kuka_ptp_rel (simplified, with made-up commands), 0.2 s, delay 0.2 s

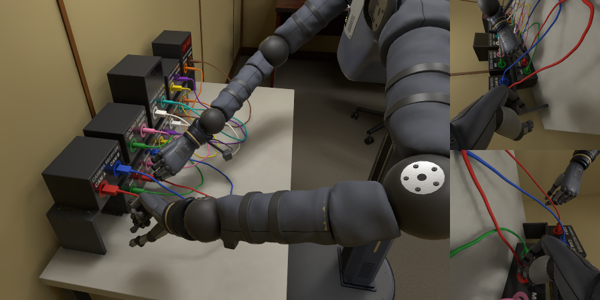R joints 46 -7 -85 51 -10 -18 12, 581 203 52, 73 6 -69, 6 99 15, 0, tips 15 39 124, 16 55 125, 6 45 63, -10 43 56, -22 42 51. L joints 3 72 -32 92 -52 10 52, 528 448 122, 70 28 -65, -37 93 0, 9, tips 15 -30 124, 15 -64 125, 7 -43 74, -10 -40 66, -21 -39 60. Torso joints 799. Base. Camera 267 829 673, 15 -78 -61, -98 -18 0

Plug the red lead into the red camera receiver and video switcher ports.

R: PTP_REL {A1 -0.05, A2 -0.33, A3 0.34, A4 -0.59, A5 0.00, A6 -0.06, A7 0.00}
R: GRIP(0.2)
L: PTP_REL {A1 -0.40, A2 -0.05, A3 0.46, A4 -0.01, A5 0.20, A6 0.12, A7 -0.29}
L: GRIP(8.8)
